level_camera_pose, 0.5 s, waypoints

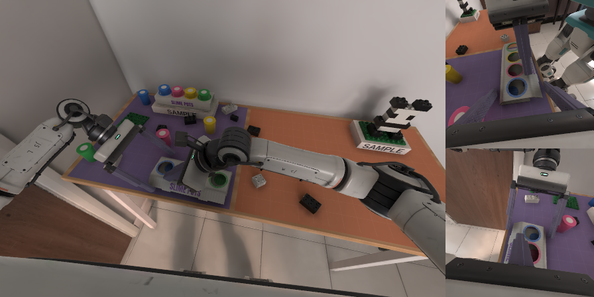R -156 448 252, -69 71 14, 19 0 98, 0. L -194 469 290, 68 71 -18, -25 0 -97, 128. Base. Camera 502, 0 78 62, 100 0 0
R461612313431571514519500598000 L451617323568571482475500403128 B500500500

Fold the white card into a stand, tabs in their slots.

L453618323568571482475500403088
